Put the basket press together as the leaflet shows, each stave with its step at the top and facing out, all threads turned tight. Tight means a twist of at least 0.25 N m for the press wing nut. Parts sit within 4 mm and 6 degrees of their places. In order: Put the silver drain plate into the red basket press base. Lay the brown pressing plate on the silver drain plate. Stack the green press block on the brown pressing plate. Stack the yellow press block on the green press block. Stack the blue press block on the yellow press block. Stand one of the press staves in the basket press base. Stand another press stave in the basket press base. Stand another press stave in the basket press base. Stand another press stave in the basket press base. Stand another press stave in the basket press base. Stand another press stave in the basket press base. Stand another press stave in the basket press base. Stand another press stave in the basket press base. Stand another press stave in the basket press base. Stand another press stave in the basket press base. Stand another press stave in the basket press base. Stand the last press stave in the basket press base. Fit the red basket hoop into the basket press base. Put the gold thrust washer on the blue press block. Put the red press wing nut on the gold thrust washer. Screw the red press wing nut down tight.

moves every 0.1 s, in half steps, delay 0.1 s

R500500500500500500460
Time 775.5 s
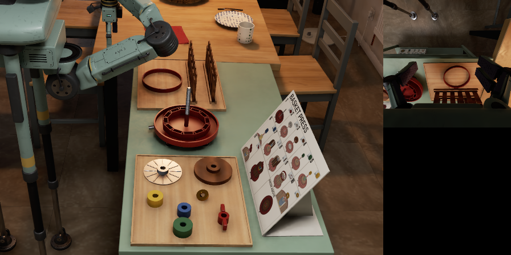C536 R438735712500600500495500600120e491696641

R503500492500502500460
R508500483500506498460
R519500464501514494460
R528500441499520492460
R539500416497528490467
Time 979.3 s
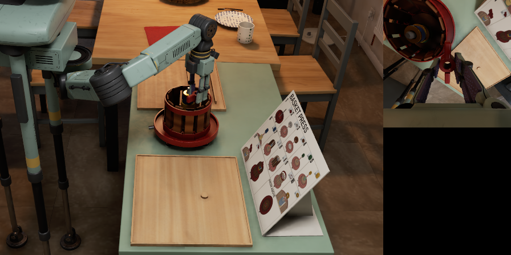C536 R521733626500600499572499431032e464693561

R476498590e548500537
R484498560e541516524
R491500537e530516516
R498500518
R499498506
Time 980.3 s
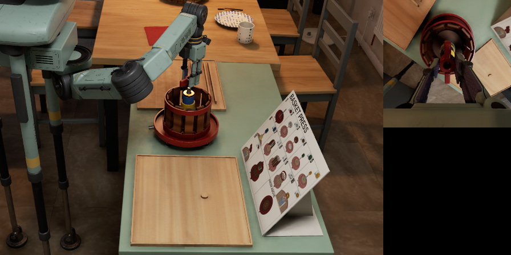C536 R516735644500600500572500431032e474695567

R500512500
R500510500
R500506498500504500500
R500502500500528500500
R500502500500556500500e488482500
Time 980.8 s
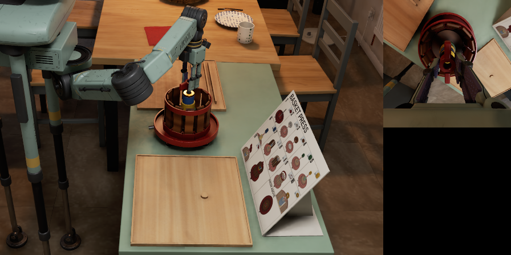C536 R516737644500600500566500425032e473695567

R500502500500582500500e496494499
R500502500500600500500e504510499
R500502500500608500500e500502500
R500502500500610500500e498498500
R500502500500610500500e500500500
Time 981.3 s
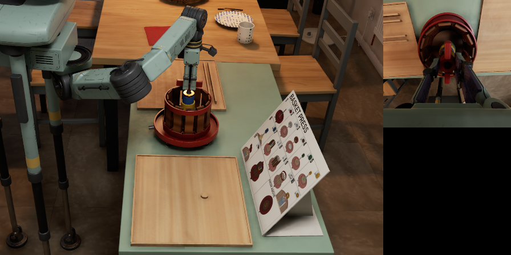C536 R517737644500600500481500402032e472694567

R500502498500608500500e498496500
R500502498500592500500e500500500
R500502498500568500500e504508499
R500498498500538500500
R500494498500514500500
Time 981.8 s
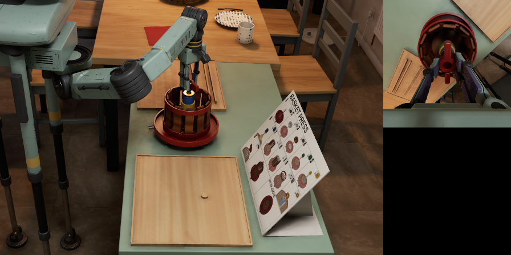C536 R517737644500600500420500440032e473694567

hold
hold
R500498500500500500500
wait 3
R500500500500500500540
R500500500500500500540
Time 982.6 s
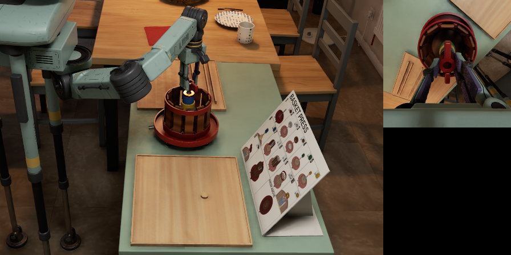C536 R517737644500600500419500442033e473694567

R500500500500498500540
R500500500500498500540
R500500500500500500540
R500500500500500500535
hold
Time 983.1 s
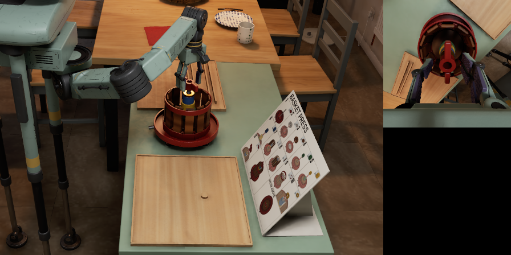C536 R517737644500600500419500441072e473694567

hold
hold
hold
R499500492500498500500
R498504471500494500500
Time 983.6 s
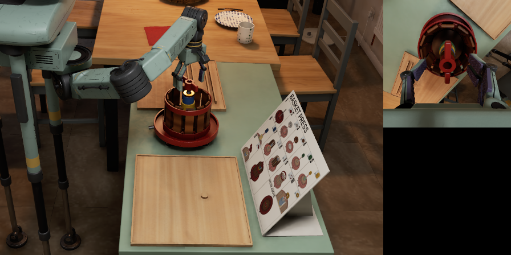C536 R517737643500600500420500441090e472694566

R499508449500490500500
R503506432500484500500
R494502425500478500500
R460500424500474500500
R428502446498470500500e442532450
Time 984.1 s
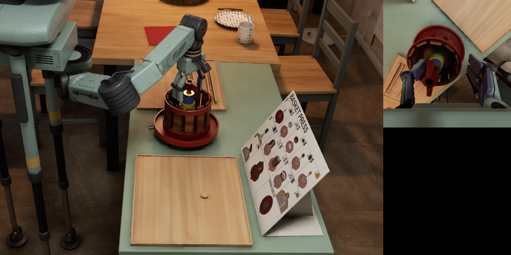C536 R515738628500600501429501430090e465699558

R414502493498470500500
R431502545500470502500
R469502583500468502500
R518502593500468502500
R569502576500470502500
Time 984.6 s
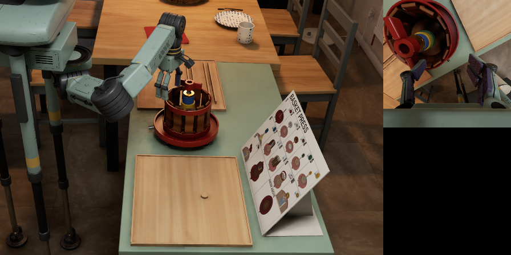C536 R501739635501600500452500412090e461702554

R602502536500470502500
R611502485500470500500
R593502438502470498500e499514492
R549502404502470498500e459508460
R500500395500470498500e435504445
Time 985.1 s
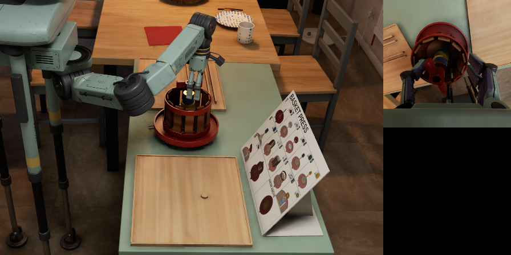C536 R525739630499600501483500401090e472703561

R450500421498472498500e419492445
R420502463498470498500e427492456
R416502521498470498500
R439502566500470500500
R485502597500470502500
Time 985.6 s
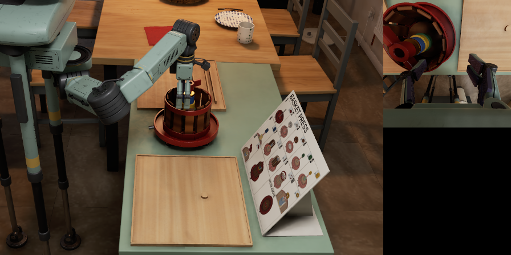C536 R508740627501600500510500401090e460702553

R535502600500470502500
R583502576500470502500
R609502533500468500500
R610502478502470500500
R582502432502472498500
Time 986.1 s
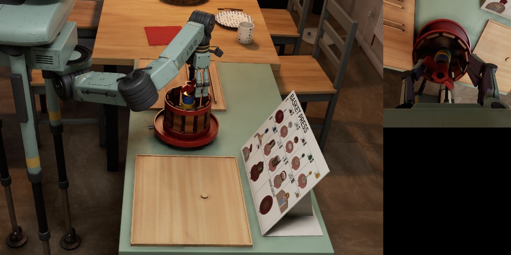C536 R529740640499600500539500408090e479703568

R531502407500470498500e461502460
R482502409500470498500e435494443
R435500441500470498500
R415500489500470498500
R419500546498470500500
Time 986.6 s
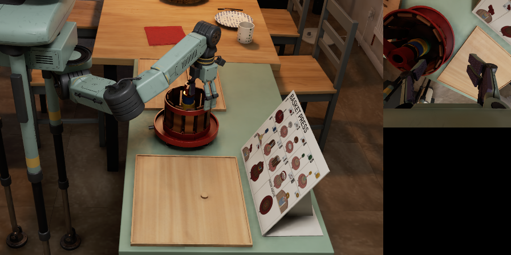C536 R522741623501600501563500423090e466705556

R448502588498470502500
R498504609500470502500
R547502599500470502500
R588502568500470500500
R606502524502470500500
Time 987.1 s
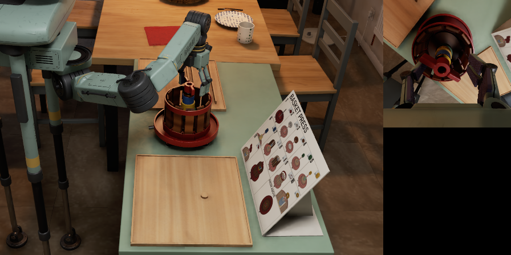C536 R522741645500600499581500442090e478702567

R595502468502470500500
R562502430502470498500e484498482
R512502411501472496500e452492449
R460500424501472496500e442502436
R420500461500470498500
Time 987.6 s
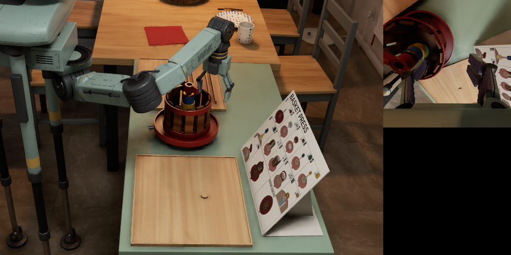C536 R535741631500600500595500470090e477704566

R406502510500470500500
R417502564500470502500
R455502599500470502500
R503502615500468502500
R551502600500470502500
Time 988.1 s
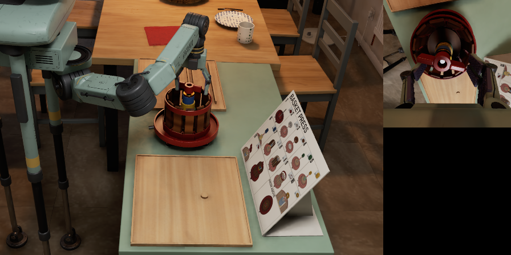C536 R520742648500600500600500499090e481703570

R587502558500470502500
R596502507500470500500
R577502454502472498500
R539502422502470498500e471496460
R486502411500470498500e444488432
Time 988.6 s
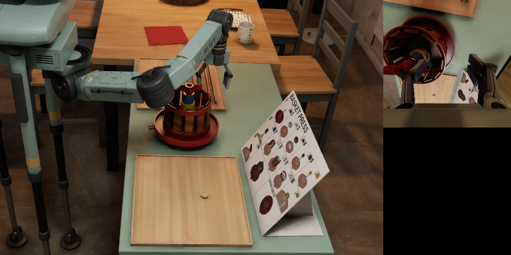C536 R539742647499600500596501527090e488705577

R439500431500470498500e439496427
R406500479500470498500
R404502524500472500500
R428502555500474502500
R463500566500480502500
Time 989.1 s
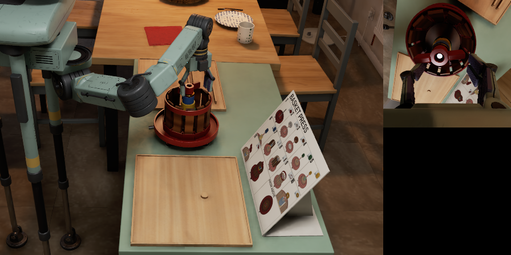C536 R519743644501600500585499552090e479704567

R486500557500486502500
R499500538500490502500
hold
R501500504
R500500500
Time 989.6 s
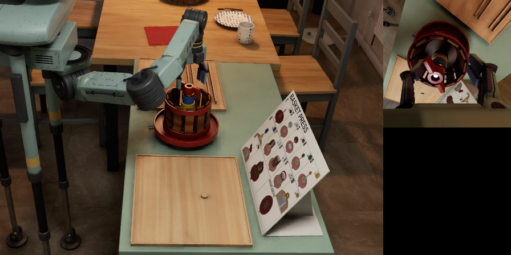C536 R518743653500600500581500559090e483703572

hold
R500500498
R499500490
R497498477
R495496465
R495494463
R498494469
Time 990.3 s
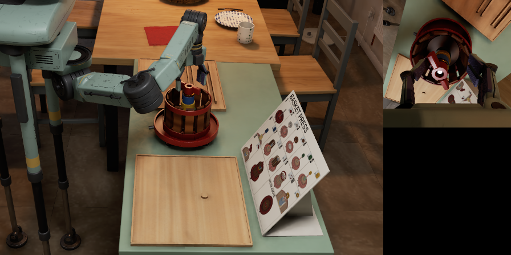C536 R517742647500600500581500559090e480705567

R499498480500500500460
R499500492500500500460
R500500498500500500460
R500500500500500500460
R500500500500500500460
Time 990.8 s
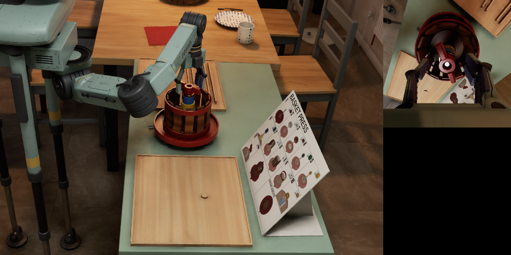C536 R517742644500600500581500559070e478705566

R500500500500500500460
R500500500500500500461
hold
hold
hold
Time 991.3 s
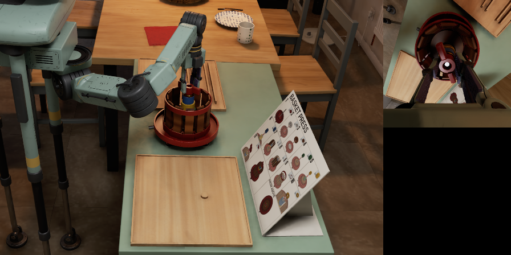C536 R517742644500600500581500559032e478705565

hold
hold
R500500500500510500500
R500502500500532500500
R500502500500556500500
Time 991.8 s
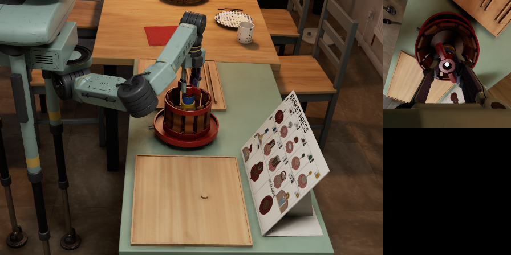C536 R517742644500600500584500554031e477704565

R500502500500578500500
R500502500500592500500
R500502500500596500500
R500502500500598500500e492484503
R500502500500594500500e500498502
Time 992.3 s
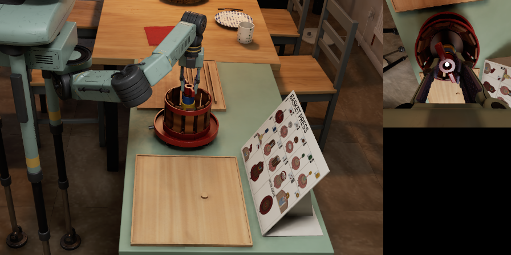C536 R517742644500600500598500478031e473696566

R498502500500592502500e502502500
R498502500500588502500e502502500
R498502500500578500500e506510499
R498502500500566500500
R498500500500556502500
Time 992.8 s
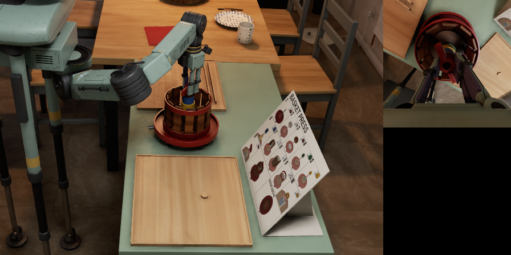C536 R517742644501600500551500414031e473696566

R498500500500548502500e500502500
R498500500500540500500e510520497
R498500500500536500500
R498500500500532500500
R498500500500528500500
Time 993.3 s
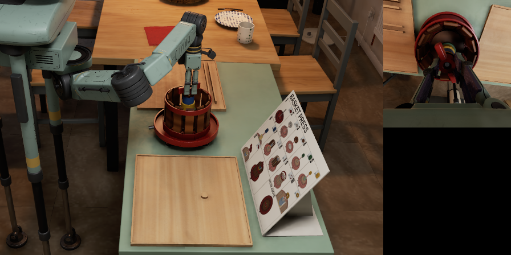C536 R517742644500600500515500401031e473695566

R498500500500522502500
hold
hold
R500500500500500500500
hold
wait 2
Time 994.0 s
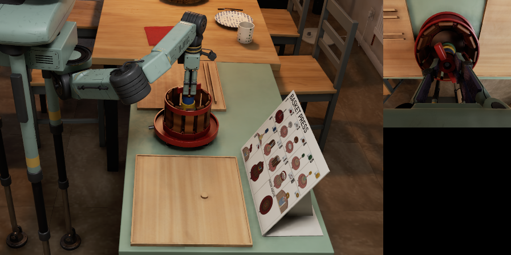C536 R517742644500600500506500400031e472695566

R500500500500500500529
hold
hold
hold
hold
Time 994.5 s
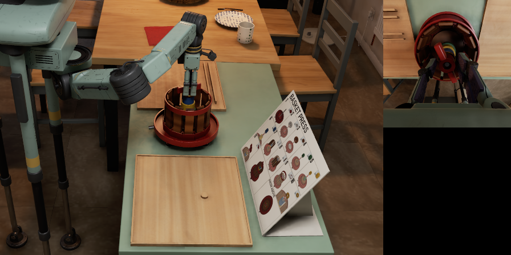C536 R517742643500600500506500400055e472695566

hold
R500500500500500500536
R500492500500502500500
R498482502500506500500
R498462502500506500500
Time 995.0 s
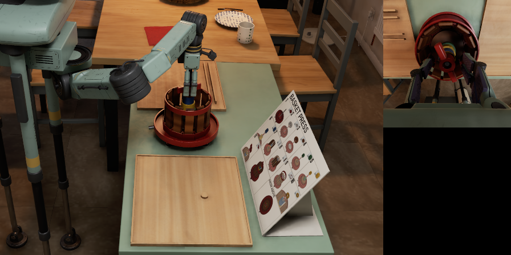C536 R517740644500600500504500400074e472694566

R500440500
R500424500
R500414500
R500414500e505482521
R500418500e519496521
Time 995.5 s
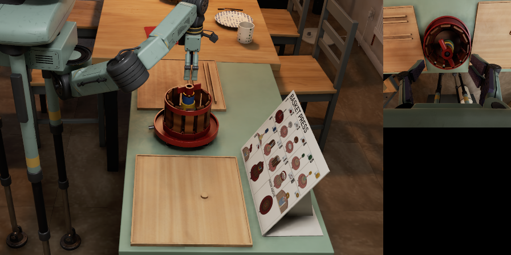C536 R516720644501600500503500400096e471686571

R500438500e516496518
R500460500
R500478500
hold
hold
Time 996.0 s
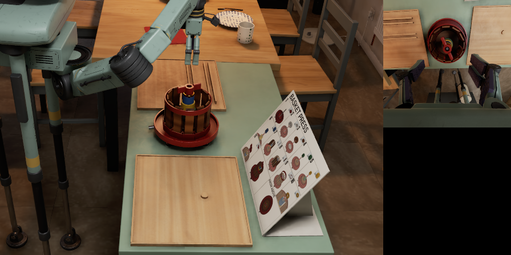C536 R516709644500600500503500400096e473685574

hold
hold
hold
hold
hold
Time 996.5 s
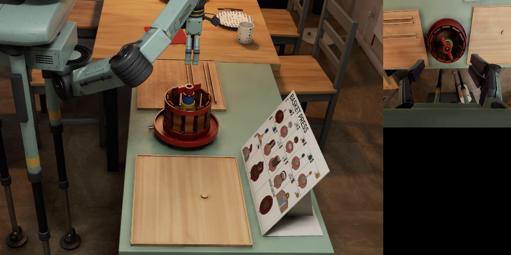C536 R516709644500600500503500400096e473685574

hold
hold
hold
hold
hold
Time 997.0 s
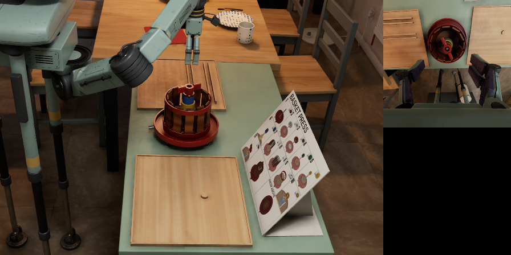C536 R516709644500600500503500400096e473685574

done
